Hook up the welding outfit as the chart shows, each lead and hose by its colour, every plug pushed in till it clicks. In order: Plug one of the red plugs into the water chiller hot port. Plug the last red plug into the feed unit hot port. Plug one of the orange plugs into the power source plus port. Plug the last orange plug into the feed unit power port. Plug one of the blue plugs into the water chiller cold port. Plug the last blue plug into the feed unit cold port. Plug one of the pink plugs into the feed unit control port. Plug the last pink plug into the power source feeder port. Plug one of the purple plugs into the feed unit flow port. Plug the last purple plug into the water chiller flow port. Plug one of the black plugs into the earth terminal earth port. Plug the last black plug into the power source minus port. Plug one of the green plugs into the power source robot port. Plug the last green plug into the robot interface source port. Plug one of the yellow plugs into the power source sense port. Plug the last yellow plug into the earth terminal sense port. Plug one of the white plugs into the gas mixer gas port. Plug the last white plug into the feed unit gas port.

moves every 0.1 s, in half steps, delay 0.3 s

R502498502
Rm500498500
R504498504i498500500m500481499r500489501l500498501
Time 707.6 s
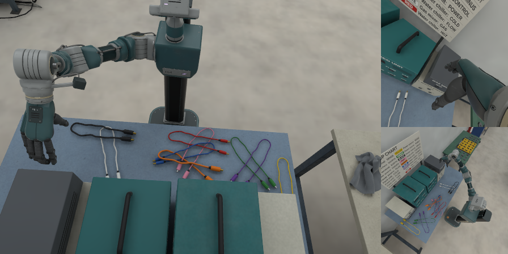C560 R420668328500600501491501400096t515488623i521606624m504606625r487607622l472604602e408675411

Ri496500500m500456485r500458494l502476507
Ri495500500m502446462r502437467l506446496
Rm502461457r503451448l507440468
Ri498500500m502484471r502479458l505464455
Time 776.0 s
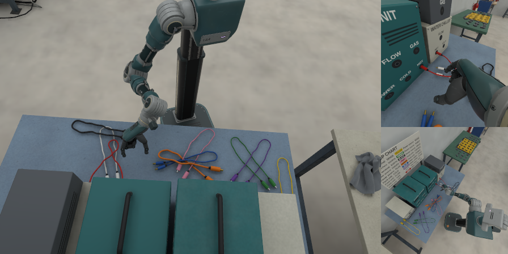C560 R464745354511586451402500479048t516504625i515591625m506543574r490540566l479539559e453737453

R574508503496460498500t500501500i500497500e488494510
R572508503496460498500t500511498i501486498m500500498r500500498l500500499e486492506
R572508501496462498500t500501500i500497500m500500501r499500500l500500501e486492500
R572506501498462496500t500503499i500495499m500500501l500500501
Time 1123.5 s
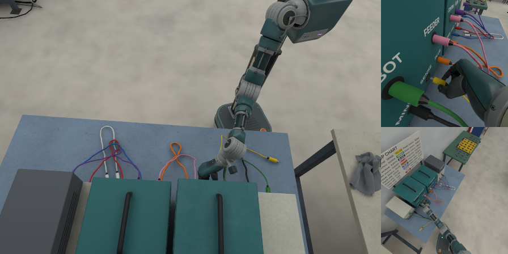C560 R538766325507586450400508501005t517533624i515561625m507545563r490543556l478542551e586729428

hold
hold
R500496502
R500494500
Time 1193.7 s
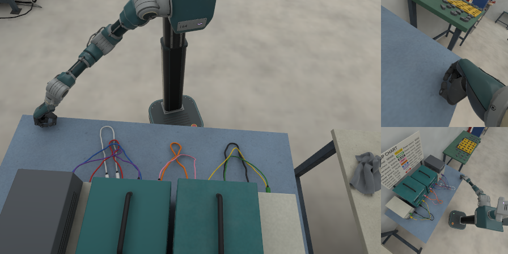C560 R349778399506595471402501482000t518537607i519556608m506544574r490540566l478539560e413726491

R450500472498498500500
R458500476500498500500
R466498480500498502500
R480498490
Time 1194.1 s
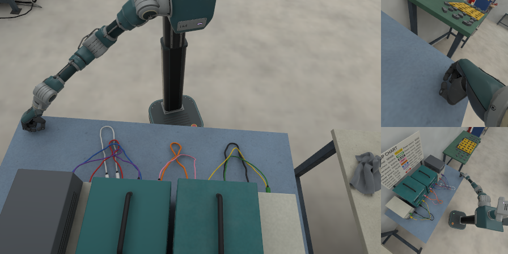C560 R337779392507596471402501479000t518537607i519556608m506544574r490540566l478539560e407720481

hold
hold
hold
hold
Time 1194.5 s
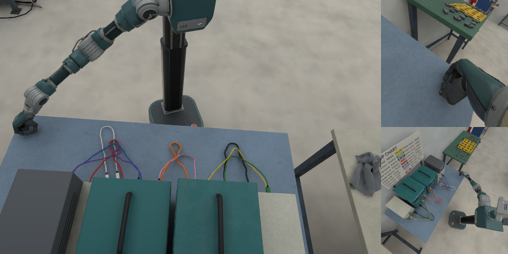C560 R331779389507595471402500478000t518537607i519556608m506544574r490540566l478539560e405716471

hold
R504498502
R506498502
hold
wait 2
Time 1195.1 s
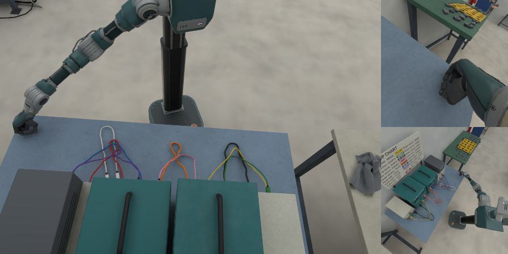C560 R331779389507595471402500478000t518537607i519556608m506544574r490540566l478539560e405717472

R528486504500502500500t500497500i499503500
R556472506500504500500
R582460510500506500500t500492500i499508500
R594454511500508500500t500498500i500502500
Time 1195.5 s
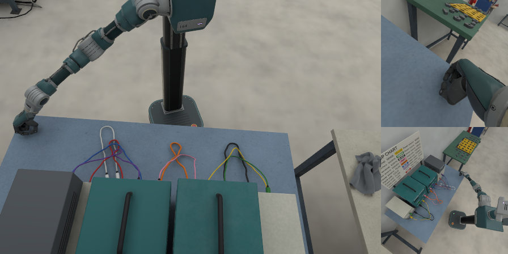C560 R332779389507595471402500478000t518537607i519556608m506544574r490540566l478539560e405717472

R600458511500510500500t500494502i500506500e524526542
R604466511500508498500t500497500i500503500e524524534
R606478513502506498500t500493501i499507500e528526530
R608486513502506498500e534528524
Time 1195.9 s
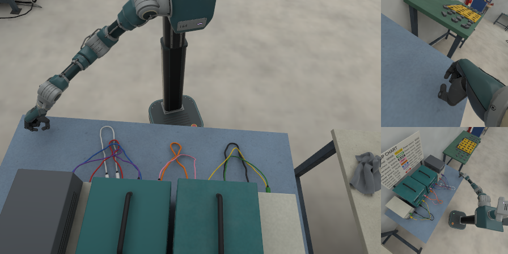C560 R351769391504595470401499485007t518531607i518563608m506544574r490540566l478539560e410724485

R610494513t499497499e538528520
R612498513500504500500e540528518
R612500513500504500500e540528514
R612500513500504500500e540528510
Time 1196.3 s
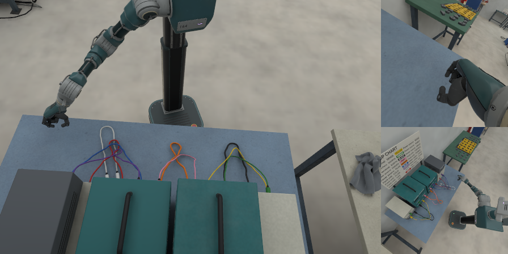C560 R373766393503595470401500489017t517525608i517569608m506544574r490540566l478539560e418730491

R610500513500504498500e540526506
R608500513500504498500e540524502
R594498511502504498500e536520498
R576498508502504500500e528516496
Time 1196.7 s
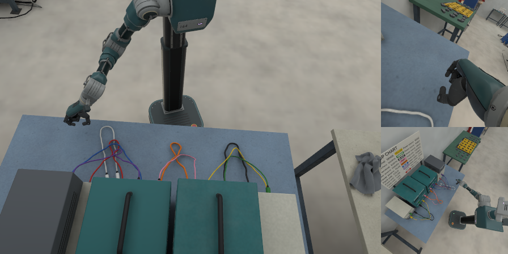C560 R394766396502595470400500492017t517525606i517570608m506544574r490540566l478539560e424734494

R542500504
R516500502
hold
hold
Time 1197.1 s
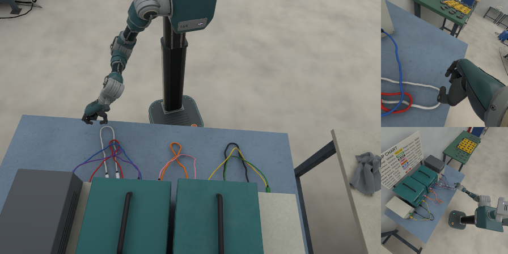C560 R412766398501596470400500495017t517525606i517570608m506544574r490540566l478539560e433739494

hold
hold
R500500500
hold
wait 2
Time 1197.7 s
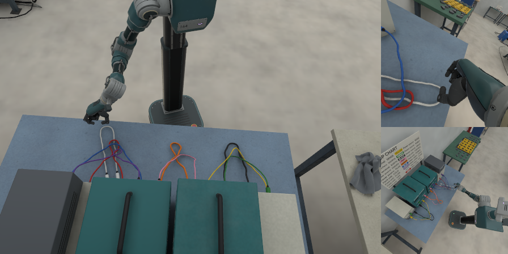C560 R412766398501596471400500495017t517525606i517570608m506544574r490540566l478539560e433739494

R502512496
R502526490
R502538486
R502544484
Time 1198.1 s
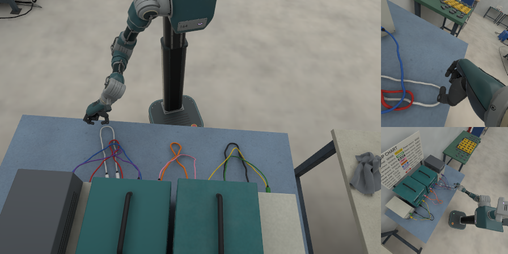C560 R412766397501596471400500495017t517525606i517570608m506544574r490540566l478539560e433739494

R502542486498500500500
R502536488
R502530492
R502524494e498500494
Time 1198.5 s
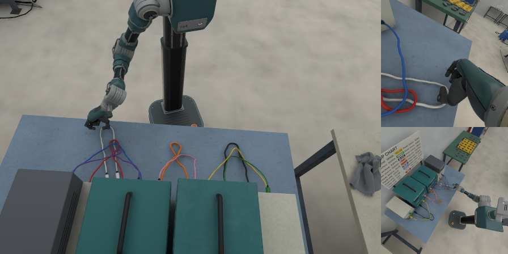C560 R412775394502596470400500495017t517525606i517570608m506544574r490540566l478539560e435741492

R502516496
R500510498
R502506498
R502502500
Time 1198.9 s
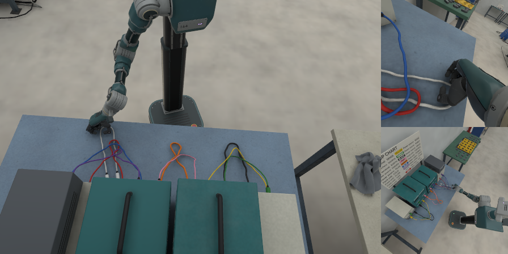C560 R412781392502595470400500495017t517525606i517570608m506544574r490540566l478539560e436741491

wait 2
Rt501505500i500495500
hold
Ri501495500
Ri500495500
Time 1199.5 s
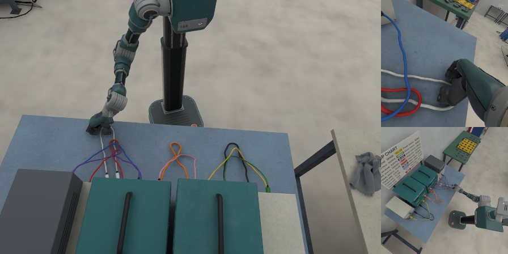C560 R412781392502595470400500495017t517525606i517569608m506544574r490540566l478539560e436741491

Ri501495500
Rt500502500i501495500
Rt500503500i501495500
Rt500504500i500495500
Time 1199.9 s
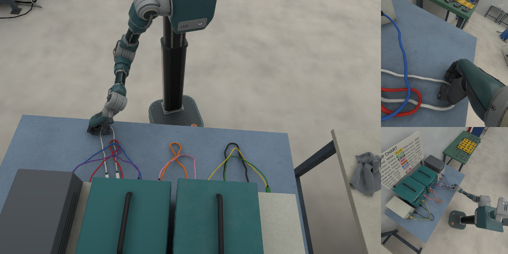C560 R412782392502595470400500495008t518530606i518562608m506544574r490540566l478539560e436741491

Rt500504500i500496500
Ri500496500
Rt500503500i501496500
Rt500503500i501496500
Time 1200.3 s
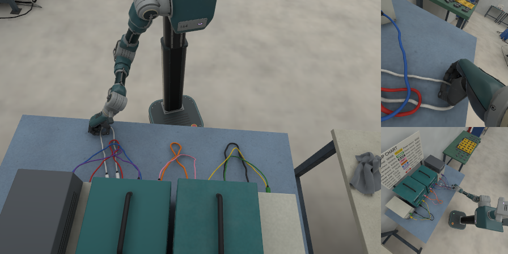C560 R412782392502595470400500495003t518532606i519557607m506544574r490540566l478539560e436741491

Rt499503501i500496500
Rt499504500i500496499
Rt499500500i500499500
Rt500504498i501496497m500500499r500500499l500500499
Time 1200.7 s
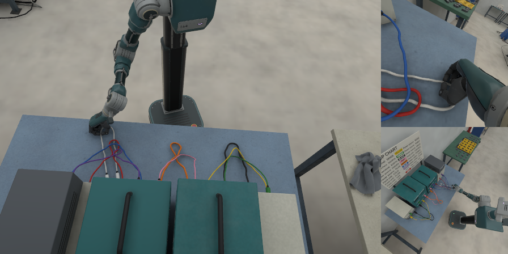C560 R412782392502595470400500495000t518536606i520552608m506544574r490540566l478539560e436741491

Rt501508496i502492495m500500497r500500497l501500497
Rt501510495i502490494
Rm500500497r500500497l501501497
Rm500500497r500500497l501500497
Rm500500497r500500497l500500498
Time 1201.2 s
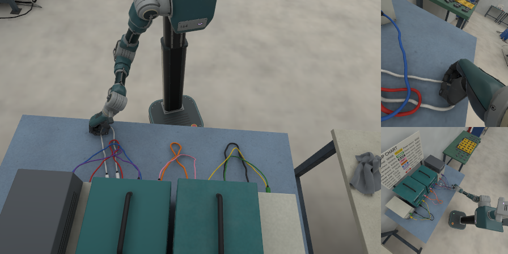C560 R412782392502595470400500495000t519537606i521552608m506544572r490540564l479539558e436741491

Rm500500497r500500497l500500498
Rm500500497r500500497l500500498
R500498504m500500497l500501498
R498494506m500500497r500501498l500501498
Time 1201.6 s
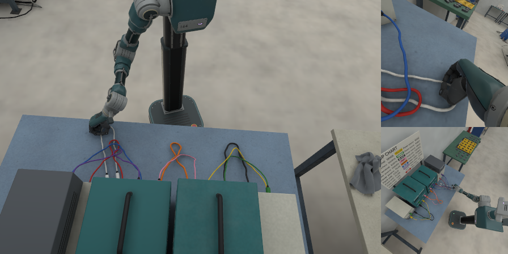C560 R412781392502595470400500495000t518537606i519551608m507544568r490540561l479539555e436741491

R496488508
R492484512t501508496i502493496m500501498r499501498l500501499
R484486516t500505497i501495497r499501499l500501499
R478490520r499501499
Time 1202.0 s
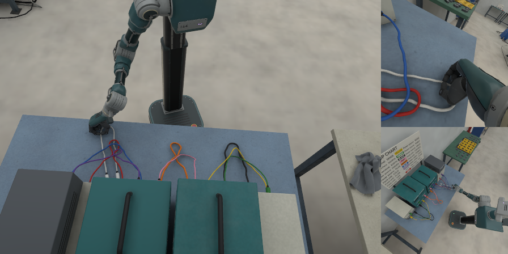C560 R411781392502595470400500495000t518537607i519551608m507544564r491541558l479540552e436741492

R478492520r500502500
R480494518
R486496512
Rm500500501
